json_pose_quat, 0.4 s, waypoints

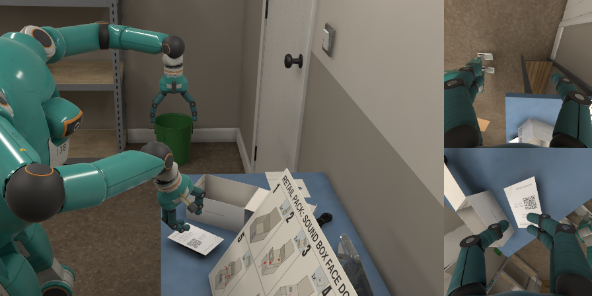R 470 -207 96, 33 36 -87, -74 -48 -47, 30, tips 0 -24 145, 12 22 147, -12 23 147. L 437 331 121, 0 -1 -100, 100 2 0, 118, tips 0 68 146, 12 -67 147, -12 -67 147. Base. Camera 420 -1280 834, 10 88 -46, 100 -9 4
{"right": {"position": [0.470, -0.207, 0.096], "rotation": [0.242, -0.858, 0.449, -0.065], "gripper": 0.030, "thumb": [0.000, -0.024, 0.145], "index": [0.012, 0.022, 0.147], "middle": [-0.012, 0.023, 0.147]}, "left": {"position": [0.437, 0.331, 0.121], "rotation": [0.003, 0.701, 0.713, -0.002], "gripper": 0.118, "thumb": [0.000, 0.068, 0.146], "index": [0.012, -0.067, 0.147], "middle": [-0.012, -0.067, 0.147]}, "base": [0.000, 0.000, 0.000]}

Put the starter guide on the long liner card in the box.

{"right": {"position": [0.449, -0.239, 0.072], "rotation": [0.291, -0.896, 0.321, -0.100], "thumb": [0.000, -0.025, 0.146], "index": [0.012, 0.023, 0.147]}}
